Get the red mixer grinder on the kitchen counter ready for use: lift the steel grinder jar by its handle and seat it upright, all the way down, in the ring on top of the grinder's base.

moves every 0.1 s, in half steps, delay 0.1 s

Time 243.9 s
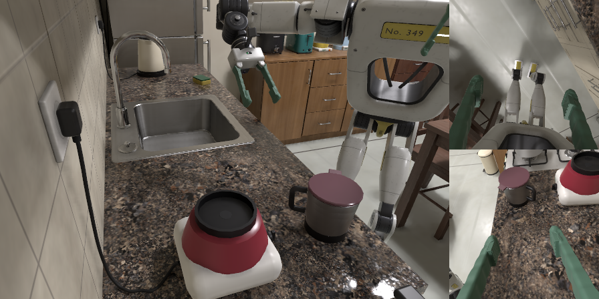C530 R524578449532565431411496455078e499536578 L643543446500600500410500544124e711463418

R512512428496474522500
R513514423498472522491
R513514418502468521500
R516516415508464519491
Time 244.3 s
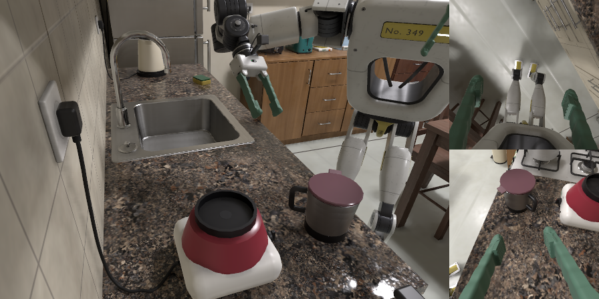C530 R526581433536568436424481438061e496551554 L643543446500600500410500543124e711463417

R515518422510468515500
R516518433513472511500e518466380
R515518438515474508500e519440395
R509518445514476506500e522428405
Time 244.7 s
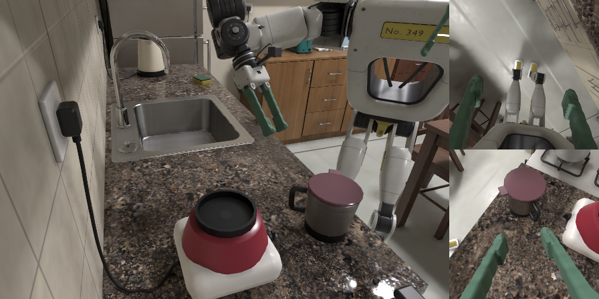C530 R530585416543576452444481419053e499550523 L643543446500600500410500543124e711463418

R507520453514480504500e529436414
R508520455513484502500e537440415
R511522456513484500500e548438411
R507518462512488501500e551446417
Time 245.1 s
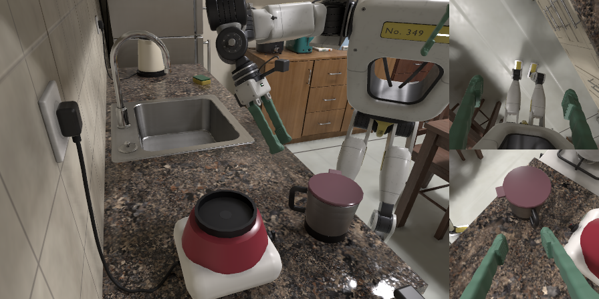C530 R532589405549581468458490410053e505535502 L643543446500600500410500544124e711463418

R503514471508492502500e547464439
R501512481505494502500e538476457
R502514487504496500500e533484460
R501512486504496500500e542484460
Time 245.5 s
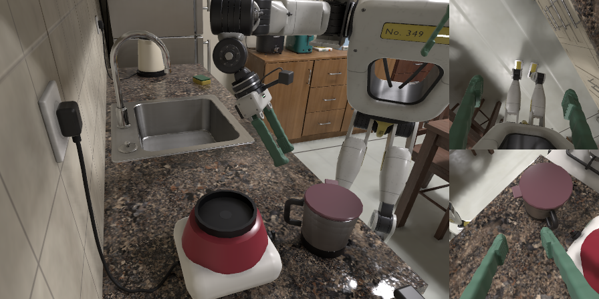C530 R532593400551583477465495407053e516526487 L643544446500600500410500544124e711463418

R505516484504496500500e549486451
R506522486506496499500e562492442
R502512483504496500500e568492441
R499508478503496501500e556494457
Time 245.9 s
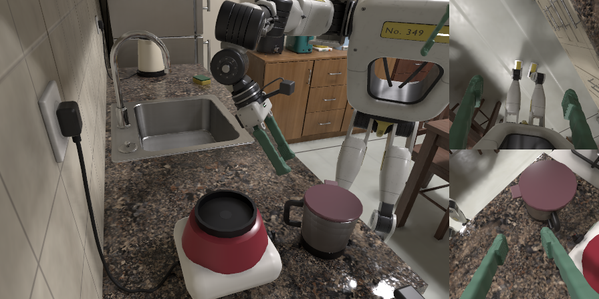C530 R533596397553583481468499405053e527523476 L643544446500600500410500544124e711463417

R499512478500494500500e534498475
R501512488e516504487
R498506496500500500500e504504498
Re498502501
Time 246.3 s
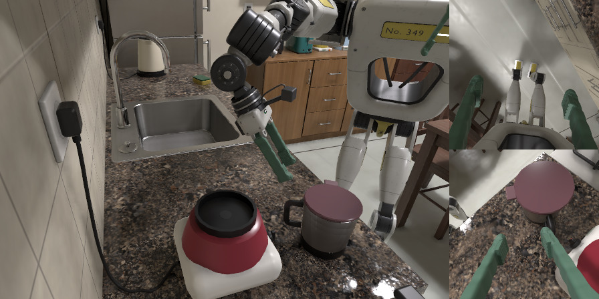C530 R533598393554583484471500404053e535522469 L643543446500600500410500544124e711463418

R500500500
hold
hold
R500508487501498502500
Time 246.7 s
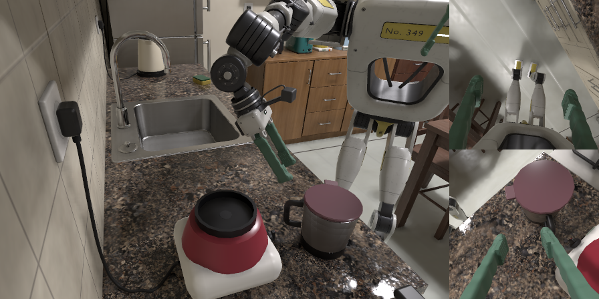C530 R533598393553583483471500404053e535523469 L643543446500600500410500544124e711463417

R498518471
R502526461502496504500
R503528455501496506500
R506530456501496506500e541560476
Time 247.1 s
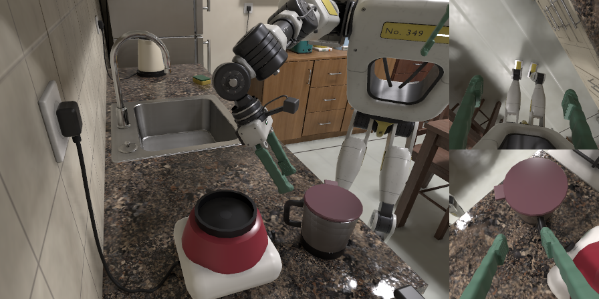C530 R533602387552584486474501404053e541527465 L643543446500600500410500544124e711463418

R508532464499498503500e527556486
R512536471498498501500e501528502
R516534474e489506508
R517536482
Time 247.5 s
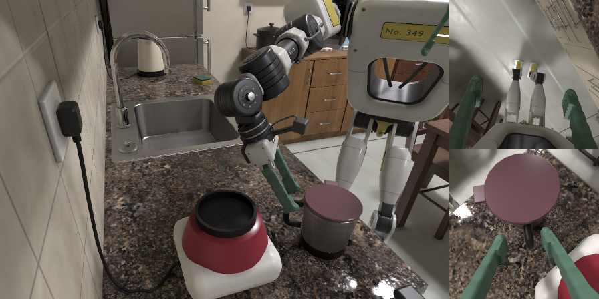C530 R536608380550586489477501403053e546537462 L643543446500600500410500544124e711463418

R516534487e497512504
R512522489e501508502
R506512494e512518496
R504508498e512514496
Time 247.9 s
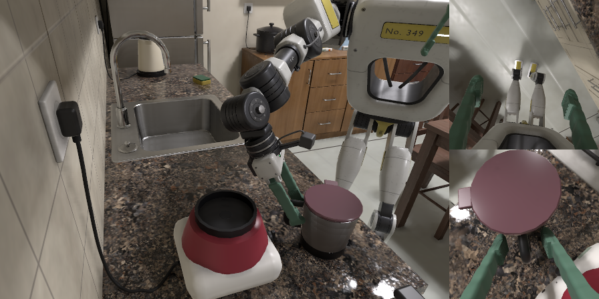C530 R539615378550586488476501403053e547541462 L643543446500600500410500544124e711463417

Re506504499
hold
R500500500500500500460
R500502500500500500460
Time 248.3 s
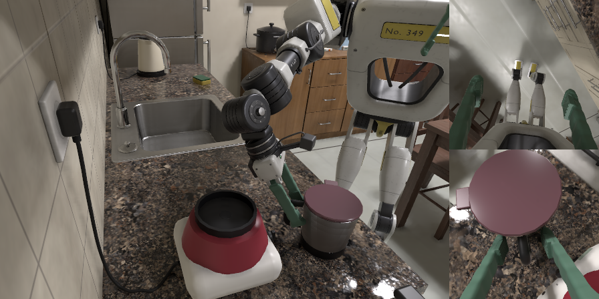C530 R539615377550586488476500403053e548542462 L643543446500600500410500544124e711463417

R500500500500500500460
R500500500500500500460
R500500500500500500464
hold
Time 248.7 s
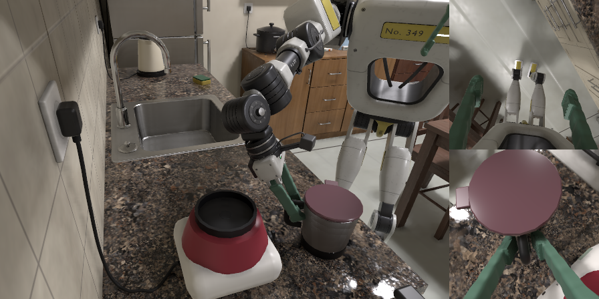C530 R539615377550586488476500403015e548542462 L643543446500600500410500544124e711463417

R500500500
hold
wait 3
R500488500e502488499
R497472499e494468501
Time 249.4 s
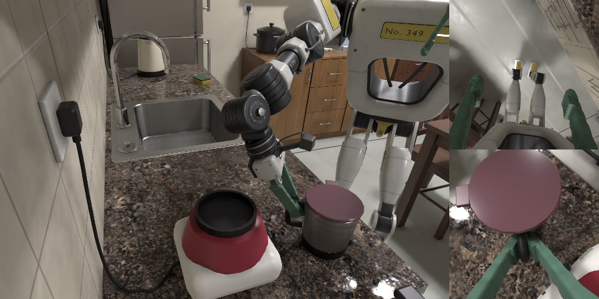C530 R539615377550586488476500403002e548541462 L643543446500600500410500544124e711463417

R499444498e490446503
R499424503
R499426503
R499448503
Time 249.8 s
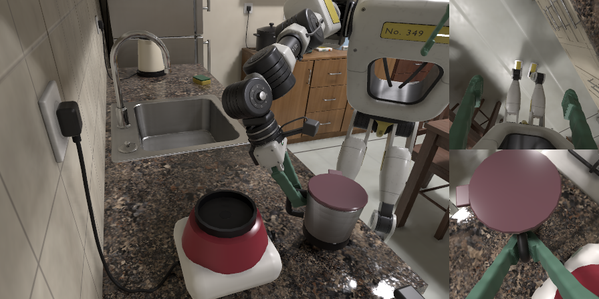C530 R539605377550586487476500403001e546532462 L643543446500600500410500544124e711463418

R500472500
hold
hold
hold
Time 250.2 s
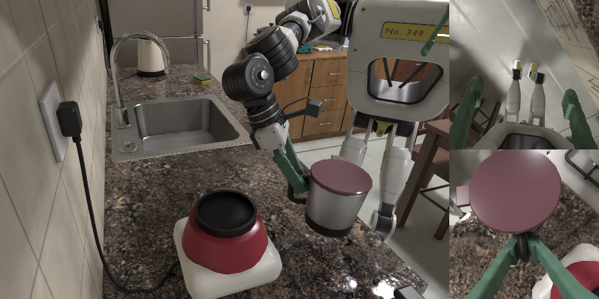C530 R539598377550586488476500403001e545527462 L643544446500600500410500544124e711463417

R501496502
hold
R498490501499504498500
R497478504499510498500
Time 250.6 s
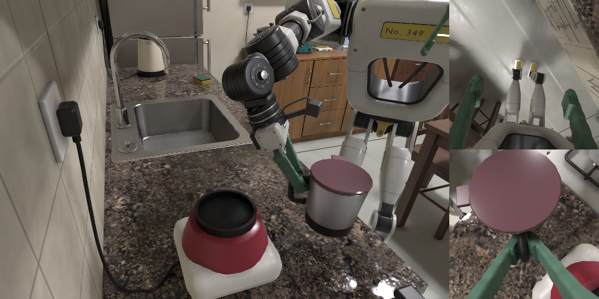C530 R539598377550586488475500403001e545527462 L643543446500600500410500544124e711463417

R494460510499520498500
R491446516499532498500
R488438520501540497500
R487438523501548497500
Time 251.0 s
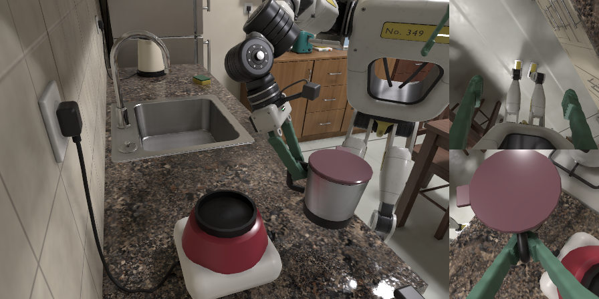C530 R537589379546586477456499410001e537513470 L643543446500600500410500544124e711463417

R483440520501554497500
R482444517498558496500
R481450512498560496500
R480458509498558496500
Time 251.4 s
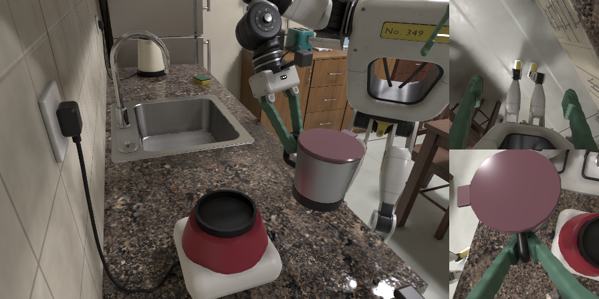C530 R533577383532586459422499438002e519505488 L643544446500600500410500543124e711463417

R480464504500558496500e477490537
R479472500500560496500e491488521
R478476493499560498500e501486506
R474482489500560500500
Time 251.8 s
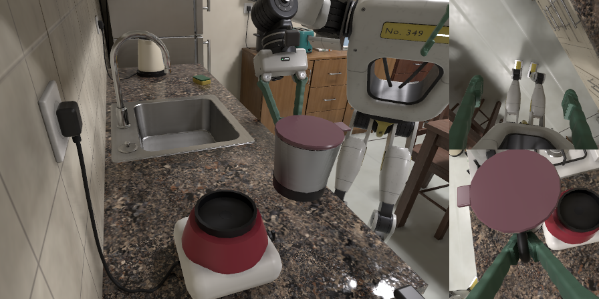C530 R529570384511585449402501480001e514503497 L643543446500600500410500544124e711463417

R470484482502560499500
R461492473506560499500
R453496466510558497500e571480429
R446504465510542497500e573484432
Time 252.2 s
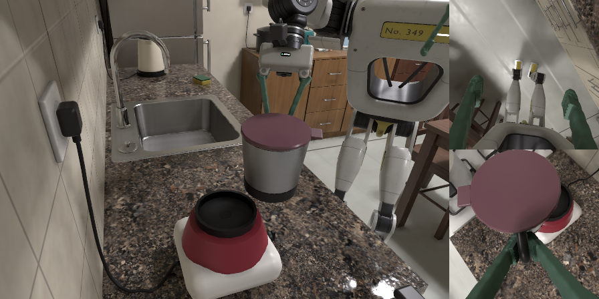C530 R521568379488588453404501527002e520500489 L643543446500600500410500544124e711463417

R441508470508526498500e568498439
R444512480506512499500e550512453
R453512484503504501500e536518465
R467510488
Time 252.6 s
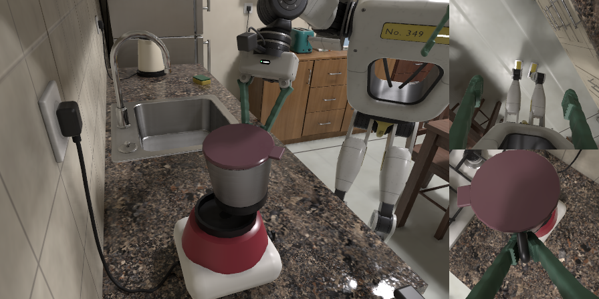C530 R508570374484591463410501543002e535500475 L643543446500600500410500543124e711463418

R481510494
R492504498499500503500
hold
R500496500
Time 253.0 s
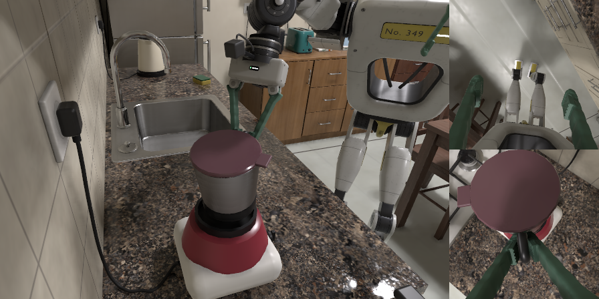C530 R505573372483591463410500543002e539502472 L643543446500600500410500544124e711463418

hold
hold
R499496498499500503500
R499500498497500504500
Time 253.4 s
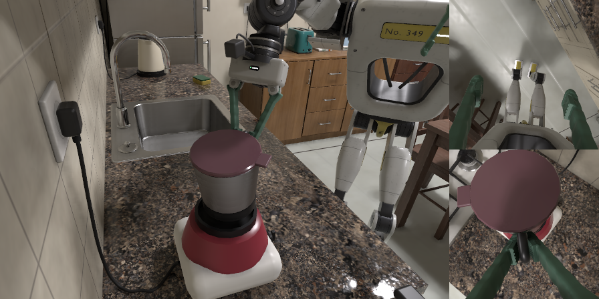C530 R505572372483591463410500543002e539502472 L643543446500600500410500544124e711463418

R497504499493502504500
R496508500493502504500
R498512501
R501514497
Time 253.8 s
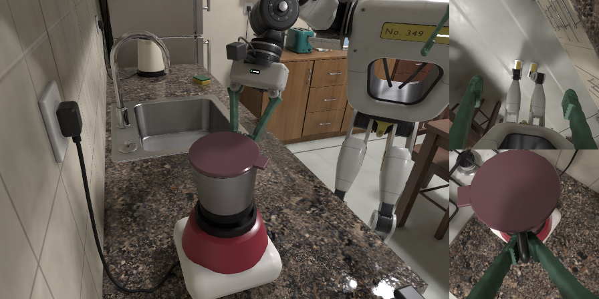C530 R504574372480590461410499544002e535502474 L643543446500600500410500543124e711463417

R499510494
R499508494
R497506495
R498506496496500502500
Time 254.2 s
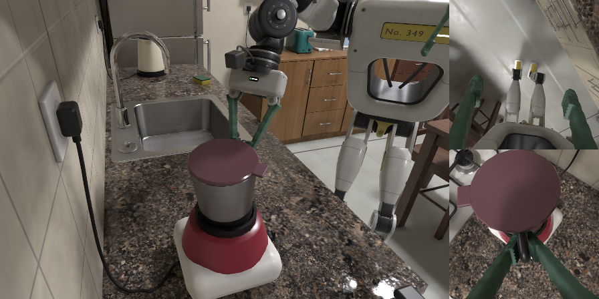C530 R504577371480590461410499544002e535504473 L643543446500600500410500544124e711463418

R498508501493500504500
R499512503489500506500
R500514504488500507500
R502514508487500505500
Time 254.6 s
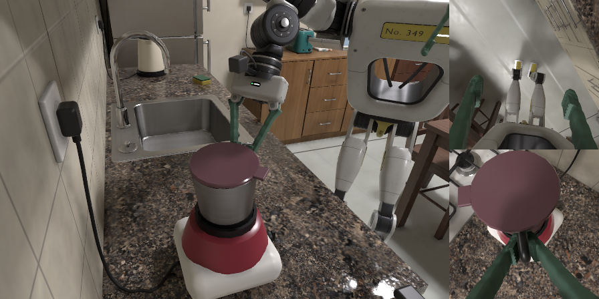C530 R504580372477587457410498544002e531505477 L643543446500600500410500543124e711463417

R502514508487500505500
R502512508490500503500
hold
R501502502500500500500
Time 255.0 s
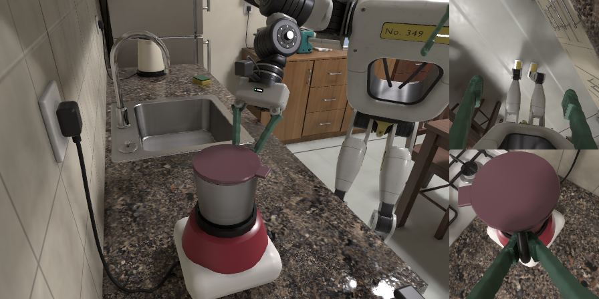C530 R505582373474582449410499544002e522507485 L643543446500600500410500544124e711463417

hold
hold
R500502500502500499540
R500504500502500499540
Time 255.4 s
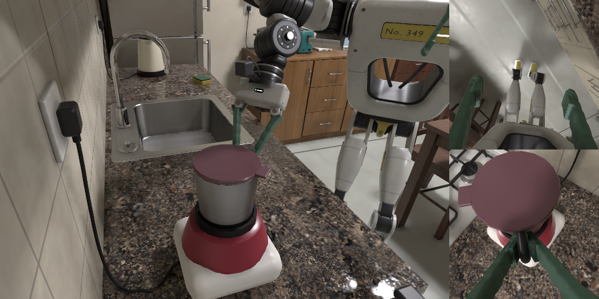C530 R505583373474582449410499544001e521507485 L643543446500600500410500544124e711463417

R500504500502500499540
R500500500502500499540
R500500500
hold
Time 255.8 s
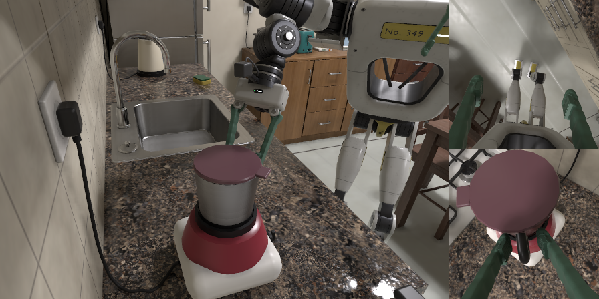C530 R505583373474583450410499544047e521507485 L643543446500600500410500544124e711463417

hold
hold
R502498504
R506494511
R510484524
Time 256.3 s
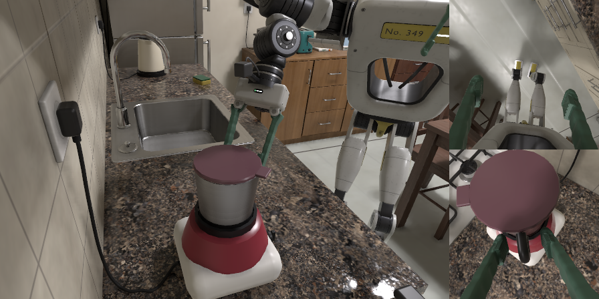C530 R505583374475583450410499544052e521507485 L643543446500600500410500544124e711463417

R520474542
R526464558500500500513e473468548
R530456570e473464555
R534452573500500500525e475464556
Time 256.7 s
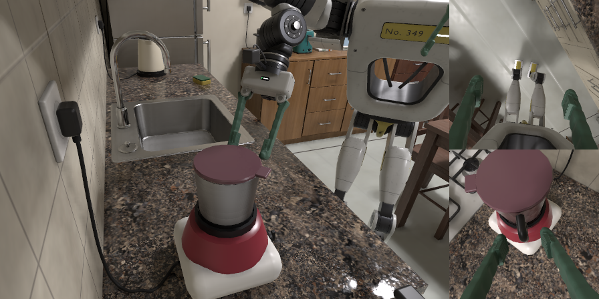C530 R509578382474583450410499544052e517503492 L643543446500600500410500544124e711463417

R533456571e482468548
R527460560502500499514e487472543
R518472543
R510482524
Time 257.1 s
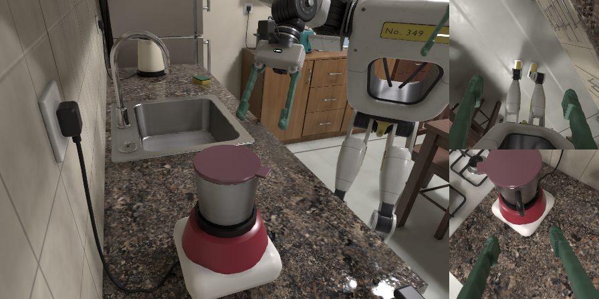C530 R516568397474582449410499544080e512496504 L643544446500600500410500544124e711463417

R506494511
hold
hold
hold
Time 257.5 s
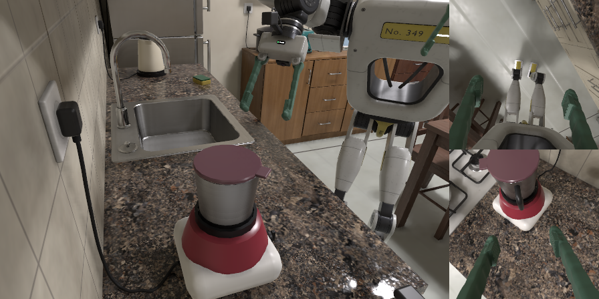C530 R518565400474582450410499544080e512494506 L643543446500600500410500544124e711463417

hold
hold
hold
hold
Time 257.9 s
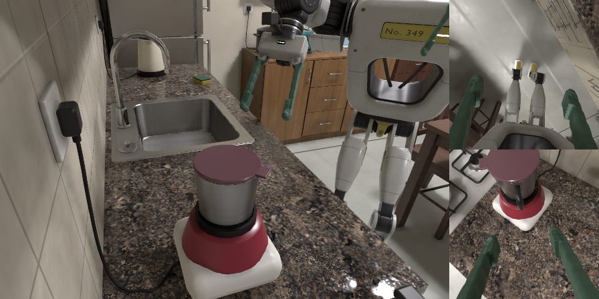C530 R518565400474583450410499544080e512494506 L643543446500600500410500544124e711463417

hold
hold
hold
hold
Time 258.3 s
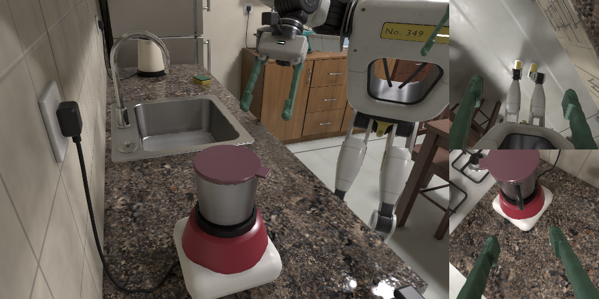C530 R518565400474583450410499544080e512494506 L643543446500600500410500544124e711463418

done
